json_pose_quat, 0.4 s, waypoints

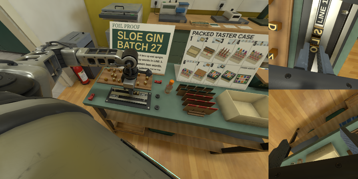R 286 -339 256, 0 0 -100, 0 100 0, 110. L 360 215 44, 0 0 -100, -94 -35 0, 18. Base. Head 31 52. Camera 104 39 453, 53 32 -79, 52 -85 0
{"right": {"position": [0.286, -0.339, 0.256], "rotation": [0.000, 0.000, 1.000, 0.000], "gripper": 0.110}, "left": {"position": [0.360, 0.215, 0.044], "rotation": [0.000, -0.821, 0.571, -0.001], "gripper": 0.018}, "base": [0.000, 0.000, 0.000], "head": [0.550, 0.907]}

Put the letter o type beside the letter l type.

{"right": {"position": [0.286, -0.338, 0.256]}, "left": {"position": [0.362, 0.209, 0.038], "rotation": [0.000, -0.820, 0.573, -0.002], "gripper": 0.015}, "head": [0.549, 0.907]}
